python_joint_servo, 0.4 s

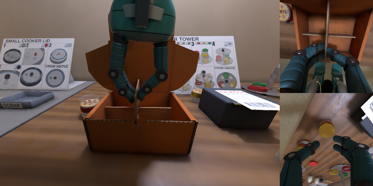R joints 92 107 -76 130 95 -83 4, 356 -394 132, 12 -14 -98, 76 65 0, 30, tips 0 -24 146, 12 23 147, -12 23 147. L joints 110 39 -79 112 -84 88 5, 378 13 110, 9 8 -99, 0 -100 -8, 0, tips 0 6 145, 12 -7 146, -12 -7 146. Torso joints 468. Base. Head 2 21. Camera 200 3 177, 93 3 -36, 3 -100 0
right.servo_j([1.610, 1.867, -1.321, 2.266, 1.651, -1.451, 0.070])
right.gripper.move(0.030)
right.move_thumb(0.000, -0.024, 0.146)
right.move_index(0.012, 0.023, 0.147)
right.move_middle(-0.012, 0.023, 0.147)
left.servo_j([1.913, 0.680, -1.386, 1.950, -1.472, 1.537, 0.088])
left.gripper.move(0.000)
left.move_thumb(0.000, 0.006, 0.145)
left.move_index(0.012, -0.007, 0.146)
left.move_middle(-0.012, -0.007, 0.146)
torso.move(0.468)
base.move(0.000, 0.000, 0.000)
head.move(0.027, 0.366)

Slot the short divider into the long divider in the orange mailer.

right.move_index(0.012, 0.023, 0.146)
right.move_middle(-0.012, 0.023, 0.146)
left.servo_j([1.897, 0.674, -1.399, 1.953, -1.494, 1.524, 0.095])
left.gripper.move(0.001)
left.move_thumb(0.000, -0.016, 0.133)
left.move_index(0.012, 0.012, 0.135)
left.move_middle(-0.012, 0.013, 0.135)
